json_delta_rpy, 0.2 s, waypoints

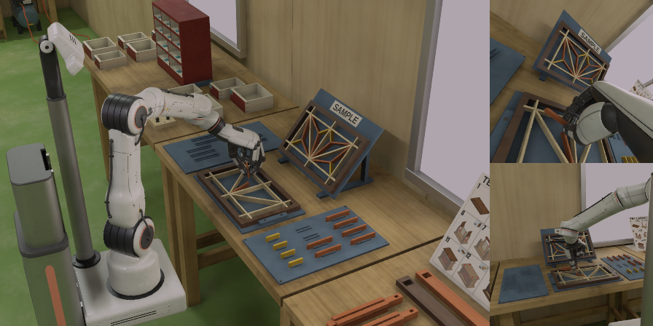R 526 259 59, 9 -11 -99, 96 -26 11, 0, tips 22 55 176, 34 76 177, 11 75 178, -14 61 79, -31 59 72. Base. Camera -160 -1535 1233, 30 80 -51, 93 -36 -2

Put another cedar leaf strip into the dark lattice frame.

{"arm": {"position": {"x": 0.1, "y": 1.5, "z": -2.3}, "rotation": {"roll": 0.1, "pitch": 0.3, "yaw": 0.2}, "thumb": {"thumb_x": 2.4, "thumb_y": 29.8, "thumb_z": -12.2}, "index": {"index_x": -3.3, "index_y": -12.7, "index_z": -5.3}, "middle": {"middle_x": -3.4, "middle_y": -16.8, "middle_z": -8.9}, "ring": {"ring_x": -0.2, "ring_y": -0.4, "ring_z": -0.1}, "little": {"little_x": 1.1, "little_y": -0.9, "little_z": 0.5}}, "base": {"forward": 0.0, "left": 0.3, "turn_left": 0.0}}
